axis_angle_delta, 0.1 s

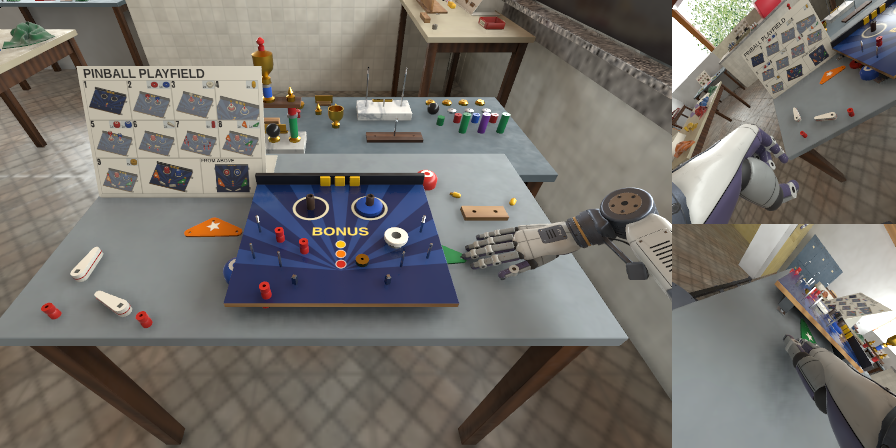R 469 -474 772, 15 12 -98, 25 96 15, 31, tips 55 104 74, 27 144 97, 4 156 99, -17 145 98, -40 123 85. L 377 438 1007, 0 0 -100, -99 11 0, 15, tips 16 -26 124, 15 -68 126, 6 -44 74, -10 -40 66, -21 -39 60. Base. Head -13 44. Camera 130 -18 1331, 70 -16 -70, -22 -98 0

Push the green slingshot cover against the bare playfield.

right position: -0.2 -0.3 -0.6; rotation: -0.96 0.25 -0.09 1.3; gripper: 2.9; thumb: 0.0 0.0 0.0; index: 0.0 -0.1 0.0; middle: 0.0 -0.2 0.3; ring: 0.0 0.0 0.0; little: 0.0 0.0 0.0
left position: 0.0 0.0 0.0; thumb: 0.0 0.0 0.0; index: 0.0 0.0 0.0; middle: 0.0 0.0 0.0; ring: 0.0 0.0 -0.1; little: 0.0 0.0 0.0
